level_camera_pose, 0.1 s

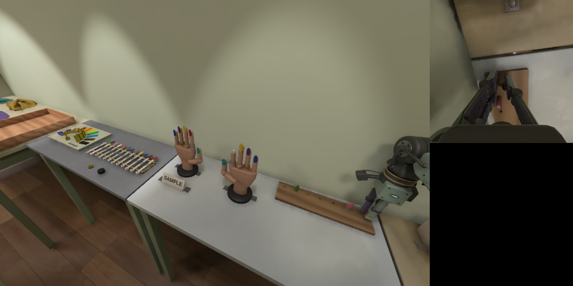R 506 482 332, 0 100 0, -57 0 -82, 15. Base. Camera 1319, 0 54 84, 100 0 0
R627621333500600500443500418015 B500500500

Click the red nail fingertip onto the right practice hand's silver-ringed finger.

R627620333500600500443500418000
